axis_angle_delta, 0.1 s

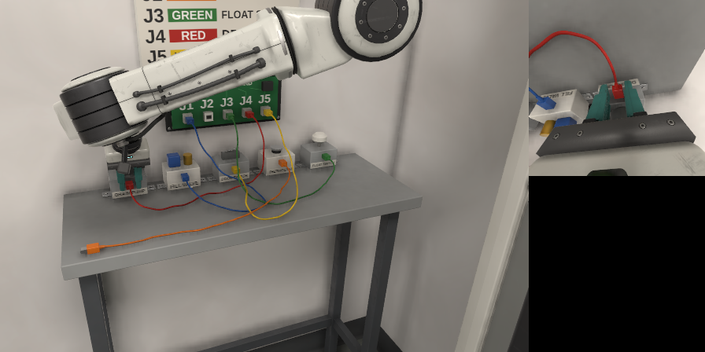R 845 280 901, 35 0 -94, 2 100 1, 28. Base. Camera -176 353 1371, 84 -36 -42, -38 -92 2

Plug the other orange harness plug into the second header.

position: -0.7 0.1 1.3; rotation: 0.00 0.01 1.00 2.0
base: 0.0 0.0 0.0
